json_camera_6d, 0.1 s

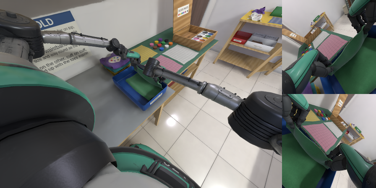R 100 -89 592, 10 52 85, 51 -76 41, 0, tips 16 41 125, 23 52 126, 5 49 125, -13 47 122, -27 48 110. L -28 -195 679, 15 55 82, -88 46 -15, 0, tips 18 -40 124, 21 -53 126, 5 -48 126, -12 -47 122, -28 -49 109. Base. Head 32 49. Camera 528, -5 -59 -80
{"right": {"position": [0.100, -0.089, 0.592], "rotation": [-0.857, -0.387, 0.341, 0.505, -0.762, 0.406], "gripper": 0.000, "thumb": [0.016, 0.041, 0.125], "index": [0.023, 0.052, 0.126], "middle": [0.005, 0.049, 0.125], "ring": [-0.013, 0.047, 0.122], "little": [-0.027, 0.048, 0.110]}, "left": {"position": [-0.028, -0.195, 0.679], "rotation": [0.458, 0.697, -0.551, -0.877, 0.456, -0.152], "gripper": 0.000, "thumb": [0.018, -0.040, 0.124], "index": [0.021, -0.053, 0.126], "middle": [0.005, -0.048, 0.126], "ring": [-0.012, -0.047, 0.122], "little": [-0.028, -0.049, 0.109]}, "base": [0.000, 0.000, 0.000], "head": [0.550, 0.849]}

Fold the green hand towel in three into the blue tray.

{"right": {"position": [0.092, -0.076, 0.598], "rotation": [-0.852, -0.390, 0.350, 0.510, -0.771, 0.383], "gripper": 0.000, "thumb": [0.019, 0.073, 0.107], "index": [0.018, 0.029, 0.116], "middle": [0.005, 0.040, 0.120], "ring": [-0.013, 0.046, 0.122], "little": [-0.027, 0.048, 0.110]}, "left": {"position": [-0.036, -0.182, 0.684], "rotation": [0.466, 0.693, -0.550, -0.870, 0.473, -0.141], "gripper": 0.000, "thumb": [0.019, -0.073, 0.107], "index": [0.019, -0.032, 0.118], "middle": [0.005, -0.038, 0.120], "ring": [-0.012, -0.047, 0.122], "little": [-0.028, -0.050, 0.109]}, "base": [0.000, 0.000, 0.000], "head": [0.551, 0.849]}
